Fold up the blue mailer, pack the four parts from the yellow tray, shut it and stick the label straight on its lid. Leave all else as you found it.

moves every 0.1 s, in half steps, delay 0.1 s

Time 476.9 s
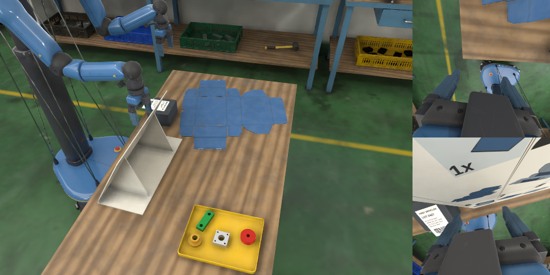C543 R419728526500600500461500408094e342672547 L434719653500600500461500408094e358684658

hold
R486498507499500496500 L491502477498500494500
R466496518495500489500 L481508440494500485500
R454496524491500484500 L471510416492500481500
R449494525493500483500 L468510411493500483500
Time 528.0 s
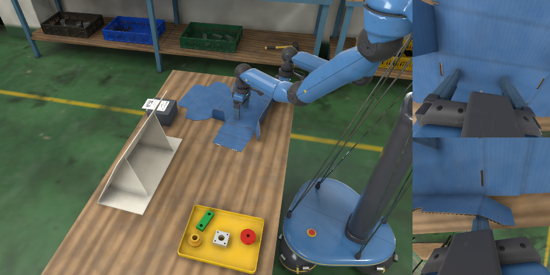C543 R580754583490598481536521591000e657705560 L530760567499600500548500588094e578688505

R481510571499514496500
R453504559501508497500
R432502539
R423502512
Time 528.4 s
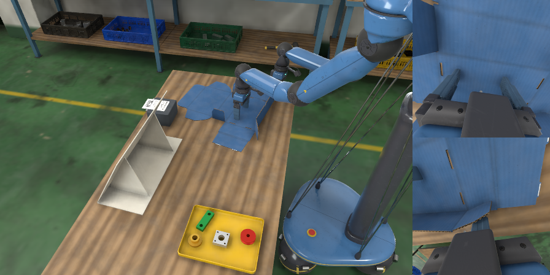C543 R575755596490598481545521587000e650703566 L530760567499600500548500588094e578688505

R424502484
R439502457
R459502436
R486502427
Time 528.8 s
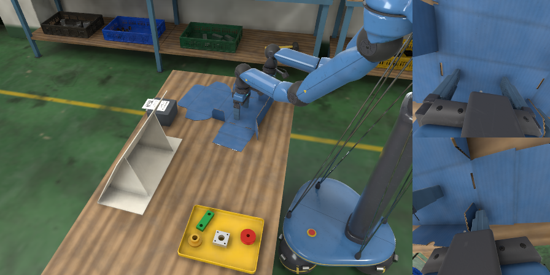C543 R561755590491598482545521587000e639700569 L530760567500600500548500588094e578688505

R505502433 L502522496499498498495
R491502472503500498500 L497486492
R463500513507500495514 L493448486500496500460
R446496520510500493513 L498430465505496504500
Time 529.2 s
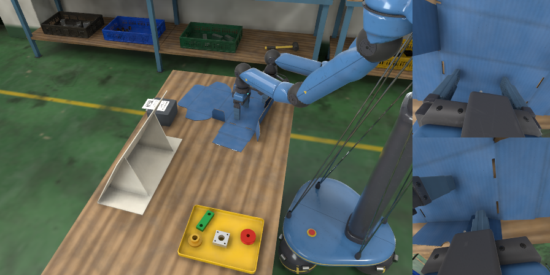C543 R559755581491598484546518587000e641701564 L530757566500600500548500588094e579689505

R445496511513500491525 L515438434507498503460
R446494506516500491500 L526444417508500502460
R447494505515500494533 L529446415508500502460
R458500502513500498500 L538458418508500502460
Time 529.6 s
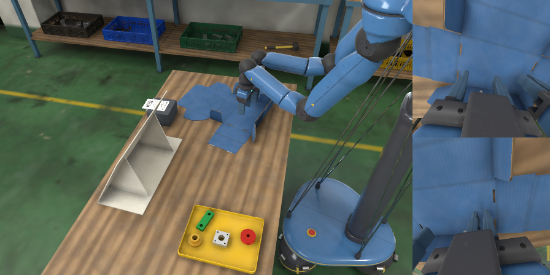C543 R547754584498600494546506588018e627695566 L533743552498600506547496588053e586697492

R470504499510500500540 L548472421509500499460
R486506490507500503529 L561486427509500496469
R498506487505500504540 L572496429508500494500
R505506482505500507500 L575500429508500494500
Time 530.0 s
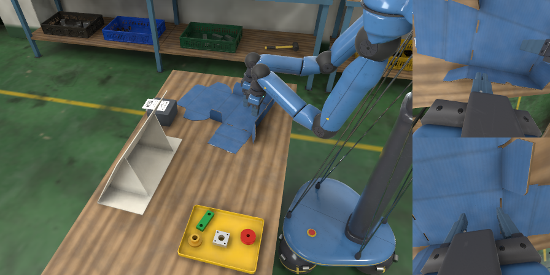C543 R541755582498600501546500589075e620692565 L544738536499599513547489588000e598703477

R506508481505500507500 L570506435510500493500
R505518489 L541532457506502491500
R501524497 L509560482500502490500
R498530501 L494574495499500488500
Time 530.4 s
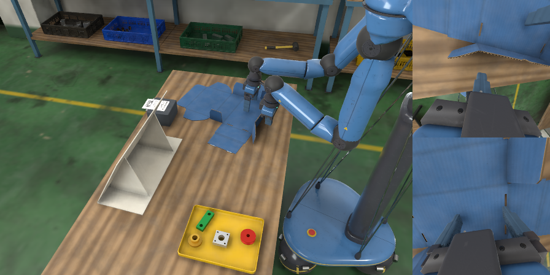C543 R542758579494600504546500589094e624694563 L556743524504598519546482587000e611705463

R498528501 L488572496500500490500
R501522502 L460548491
L426522490
L412508507
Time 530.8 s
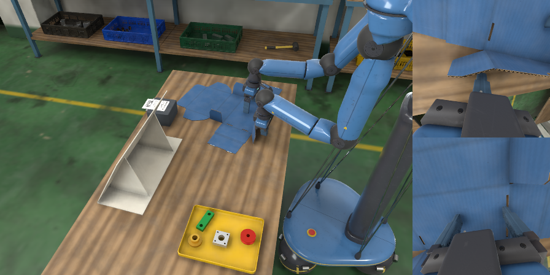C543 R542760579494600503546500589094e623693563 L550755523509598519546479587000e610705464

L416504529
L432502554
L456500574
L489498583
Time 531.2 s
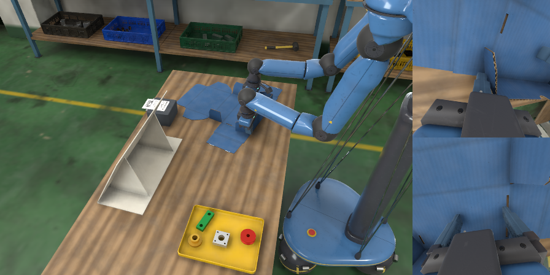C543 R542759580494600503547500588094e623693563 L534756530510598518545479587000e596704473

L523496586
R498502504500500500500 L497502495500500500500
hold
hold
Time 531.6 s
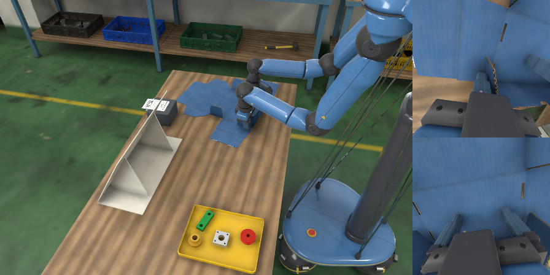C543 R541759581494600503547500588094e623693564 L533757535509598516546481587000e592702478

hold
R500502500
hold
hold
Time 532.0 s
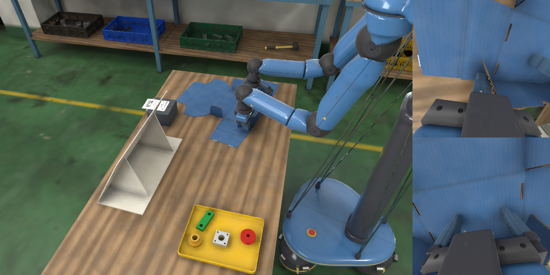C543 R541759581494600503547500588094e623693564 L533757535509598517546480587000e592702477

R500510500
R500520500500502500500 L499500503
R500522500 L487498523500502500500
R500524500 L472494551502504499500
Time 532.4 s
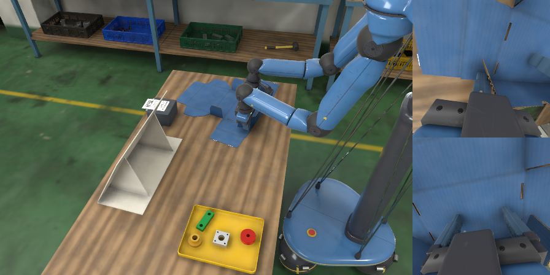C543 R541760581494600504547500588094e623693564 L533756535509598517546480587000e592702477

L486494568
L519500570
L549502554
L563500535500500500514
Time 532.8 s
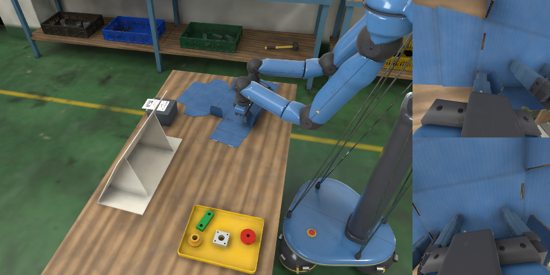C543 R541760581494600503547500588094e622693564 L534755549510598517547480586000e587699485

L514500524500500500507
L445500526500500500526
L406494526495500506500
L397486520487500513533
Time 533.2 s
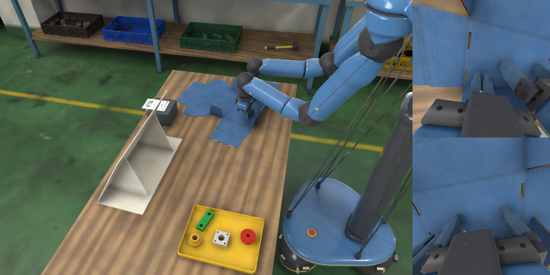C543 R541760581494600503547500588094e622693564 L532755554509598517548481586013e586698488

L402472509484498519500
L410460499480498521500
L438468494486500515500
L474488498495500506500
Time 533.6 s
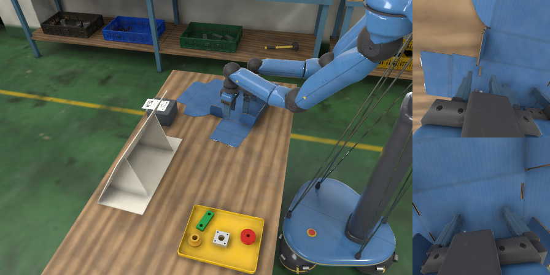C543 R541760581494600503547500588094e622693564 L513748555495600504548498588040e574690498

hold
hold
hold
L496504501
hold
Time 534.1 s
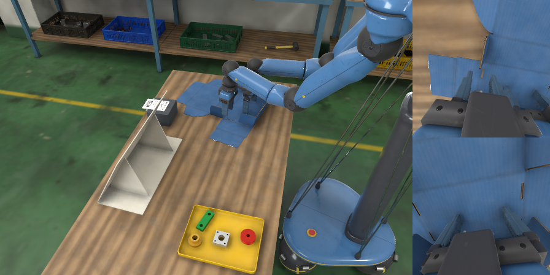C543 R541760581494600503547500588094e622693564 L512747555494600503548500588040e573689499

L491506501
L491506501
hold
L496504501
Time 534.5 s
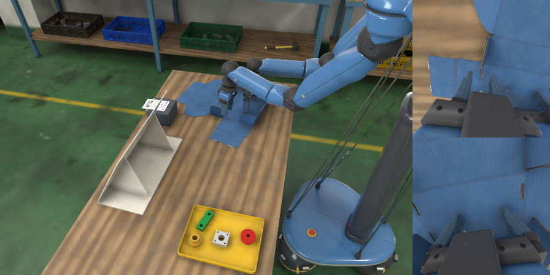C543 R541760581494600503547500588094e622693564 L511747555494600503548500588040e573689499

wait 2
L477502513
L451502531
L435502542
L435504542
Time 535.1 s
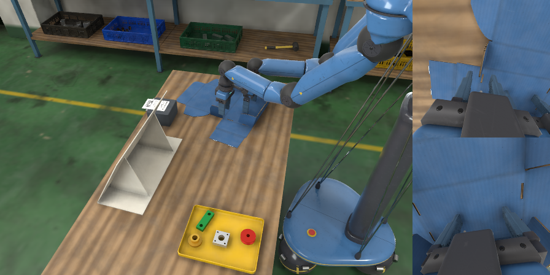C543 R541760581494600503547500588094e622693564 L506748557494600503548500588040e568685502

L448502533500502500484
L472500519
L491502508
hold
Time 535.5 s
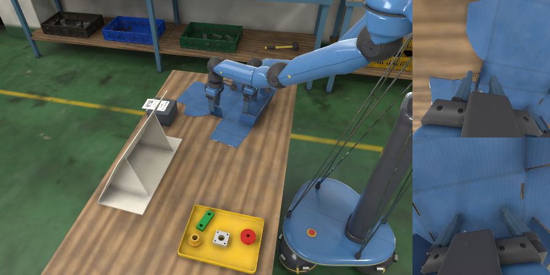C543 R541760581494600503547500588094e622693564 L496748564494600503549500587040e557670511

hold
hold
L495504503500500500476
hold
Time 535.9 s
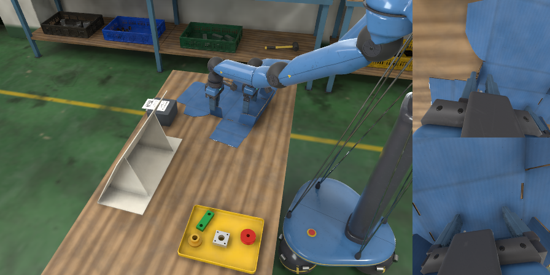C543 R541760581494600503547500588094e622693564 L496748564494600503549500587024e558670511

L497502502
hold
L501498497
L515490490
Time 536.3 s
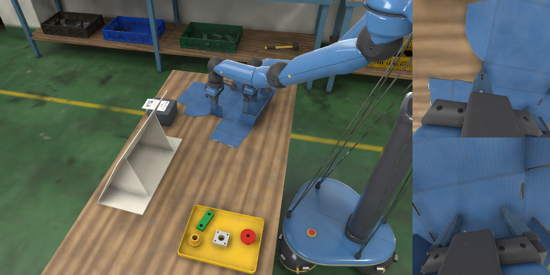C543 R541760581494600503547500588094e622693564 L496748564494600504549500587002e558671511

L531482481
L539482476
L542488476
L543494475
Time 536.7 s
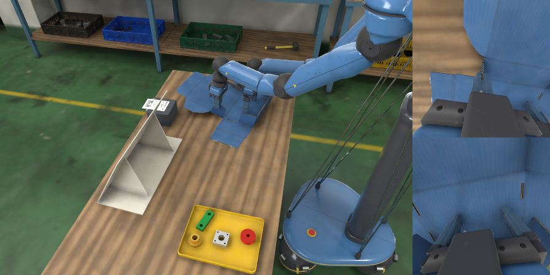C543 R541760580495600503547500588094e622693564 L501745561491600505548500588003e565681505

L546502476
L546510476
L545518477
L545526477
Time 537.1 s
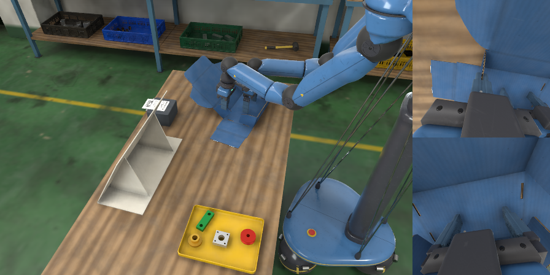C543 R541760580495600503547500588094e622693564 L510743556491599505548500588003e573689499

L543534478
L537540480
L530542484
L525544487
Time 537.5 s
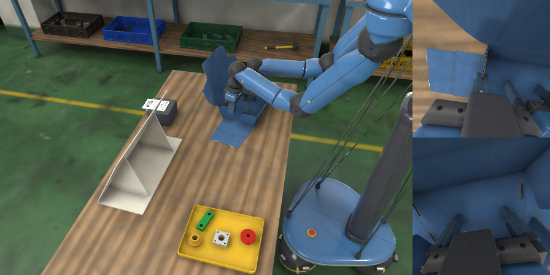C543 R541760580494600503547500588094e622693564 L518747552491600505548500588003e579694494

L521546488
hold
L500528500
hold
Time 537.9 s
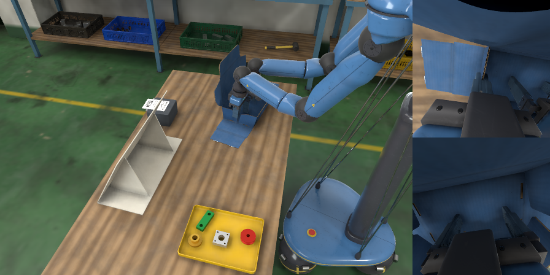C543 R541760580493600504547500588094e622693564 L522751550491600505548500588003e583696492

hold
hold
R501506502 L494522502
R501482502500502500483 L496522501
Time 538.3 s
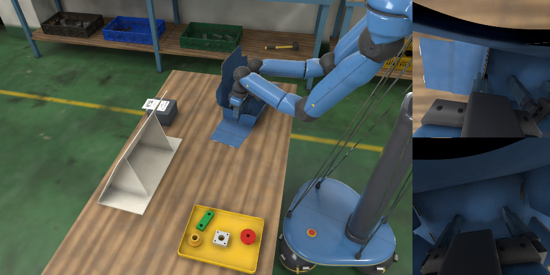C543 R541760580493600504547500588094e622693564 L522751550492600504549500587003e583696492

R498446508501502504500 L499522498
R499414513503500508466
R506406515506498508500
R510412525506498508476
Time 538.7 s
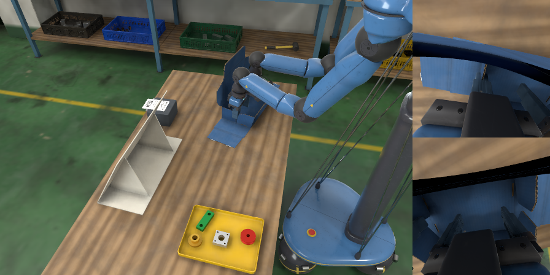C543 R542749582490599505548501588080e625695564 L522752550492600505549500587003e583696491

R521440549503500505500
R536468570501500502500
R544488582
R548498584
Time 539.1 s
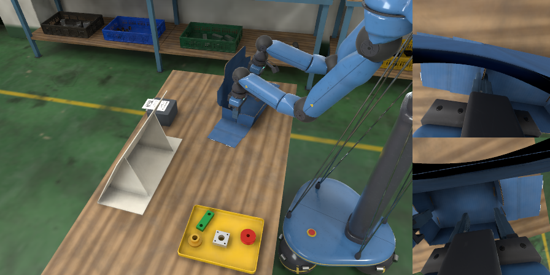C543 R547735591486599507547500588056e629696566 L522752550492600504549500587002e583696492

R549502585
R549500585
R548500584
R548504584
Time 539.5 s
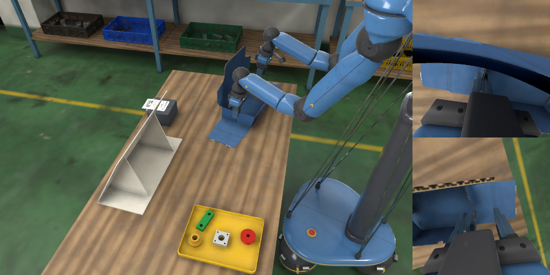C543 R557734610486599507547501588056e634698572 L522752550492600504549500587002e583696492

R545512583501500497500
R542522583498500494500
R536538577496502491500
R533552572494502487500
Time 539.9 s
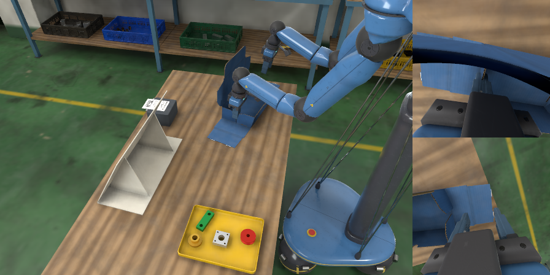C543 R568737629488599506547501588056e637697578 L522752550492600504549500587002e583696492

R529560567491500484500
R525560561493500486500
R513538537496500491500
hold
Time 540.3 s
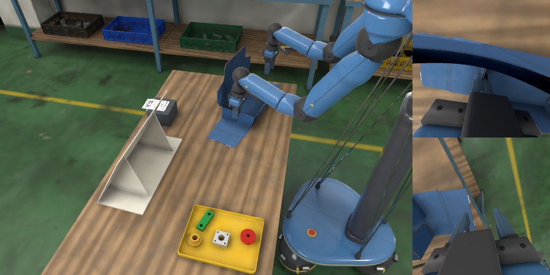C543 R574749644498600500547501588056e633692588 L522752550492600504549500587002e583696491

hold
R499500498
hold
hold
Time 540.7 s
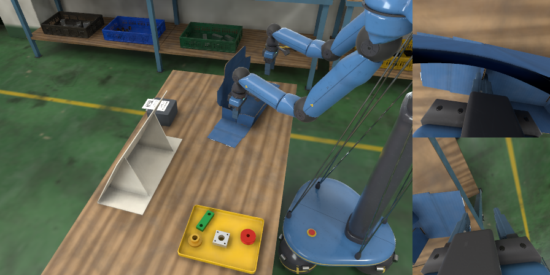C543 R575751645499600500547501588056e632691590 L522752550492600504549500587002e583696492

R497502499
R498502497
R498500497
hold
hold
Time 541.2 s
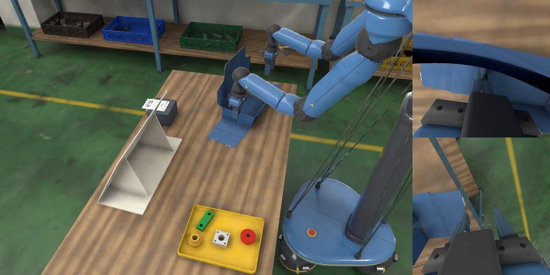C543 R574751645499600500547501588056e632691589 L522752550492600504549500587002e583696492

hold
R502520499502502499500
R504538499502504499500
R506546498500506500500
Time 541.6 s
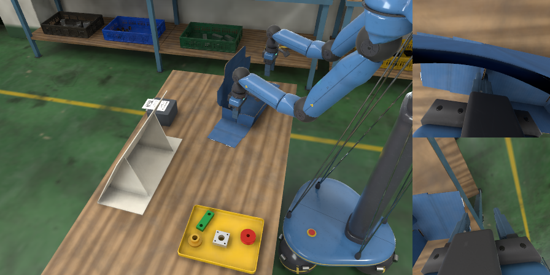C543 R575754644500600500548500588056e632691589 L522752550492600504549500587002e583696492

R503542498500506500500
R497526488
R489506481
R490492485
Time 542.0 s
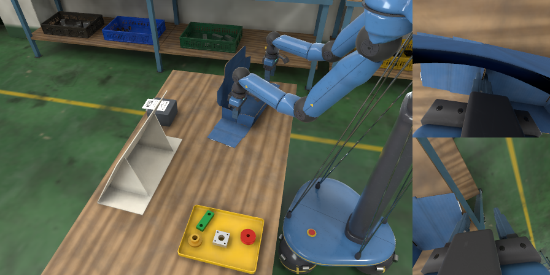C543 R575760643500600500551500586056e633692589 L522752550492600504549500587002e583696492

R492480491
R489468488492500503500
R486460480484500509500
R481460472476500514500
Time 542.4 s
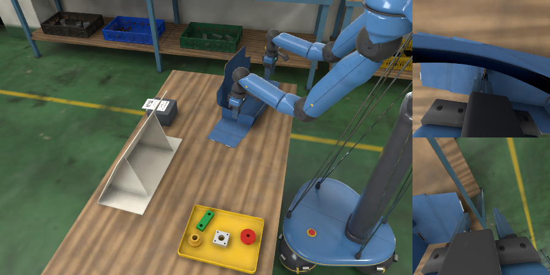C543 R574755641499600498551503586054e633692588 L522752550492600504548500587002e583696491

R476470465471498518500
R474492462477498513500
R473516458
R474536459507500495500
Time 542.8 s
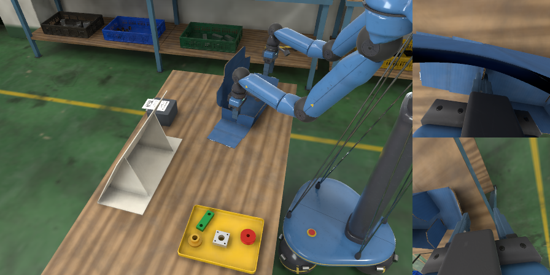C543 R570750635489598482549521584055e633691590 L522752550492600504548500588002e583696491

R478540469521500488500
R484538477526500485500
R490550482523502484500
R490528492516502491500
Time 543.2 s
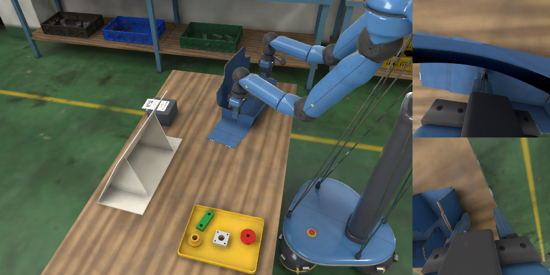C543 R567757628498600495550505586056e631693584 L522752550493600504548500588002e582696492

R492506491
R494494492497500502500
R495490493490500507500
R494486495483500514500
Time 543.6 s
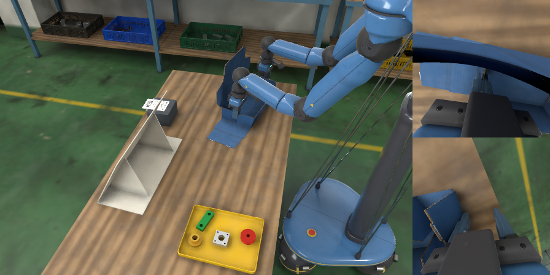C543 R566758627498600498551503586056e631693581 L522752550493600504548500588002e583696491

R491482494476500521500
R489480491473502524500
R488478486472502526500
R485478481473502528500
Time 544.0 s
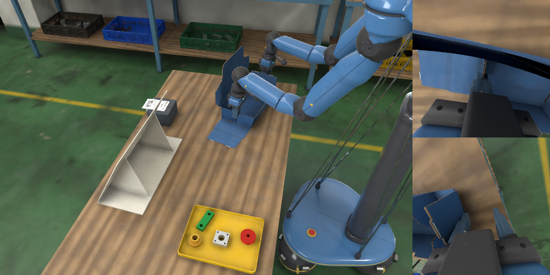C543 R565755625483597480549525583055e634694584 L521752550493600504548499588003e582696492

R481478479475504527500
R479476476476506529500
R479478476477508530500
R479478473479510529500
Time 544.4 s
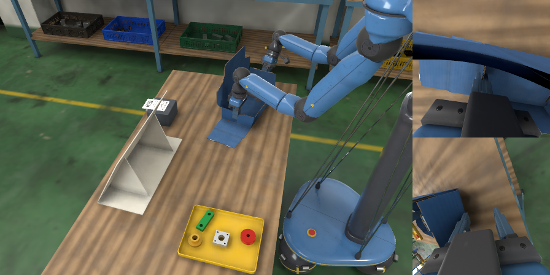C543 R561750621463586464544550575056e638695585 L522752550492600504548500588003e583696491

R475476471482512530500
R471474464489516530500
R468472457495520528500
R464476452506520523500
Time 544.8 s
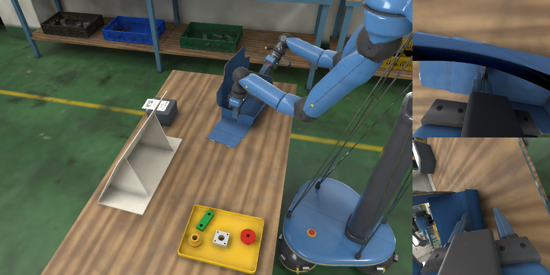C543 R556744613442571461538567564056e644699580 L522752550492600504548500588002e583696491

R466480453514518517500
R478488469
R493498490502504503500
hold
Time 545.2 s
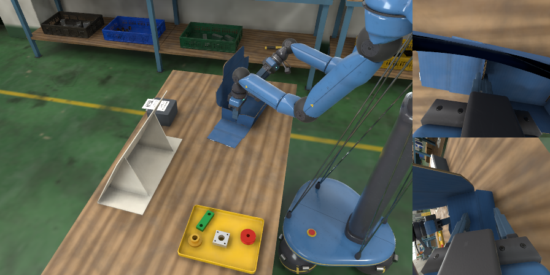C543 R551740605431567472538566564056e651703569 L522752550493600504548500588002e583696492

R497504502
R494504499502500499500
R484502484513504498500
R473504468525506497500
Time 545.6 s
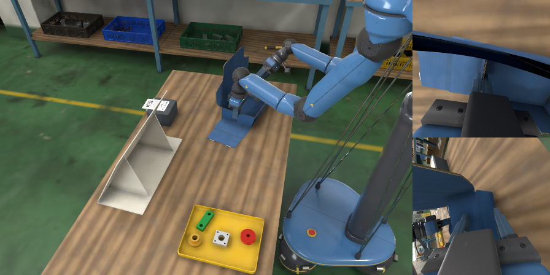C543 R551740605430567474538566565056e652703569 L522752550493600504548500588002e583696491

R473508465531506496500
R479510473532506493500
R487514485531504488500
R492516491530502484500
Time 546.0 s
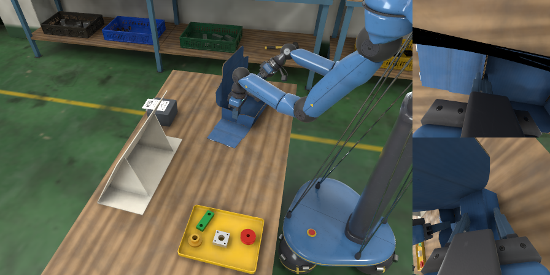C543 R546741598432573493544548576056e654704563 L522752550493600504548500588002e583696492

R495518493529500482500
R495520496529500482500
R496524498529500482500
R496526498529500482500
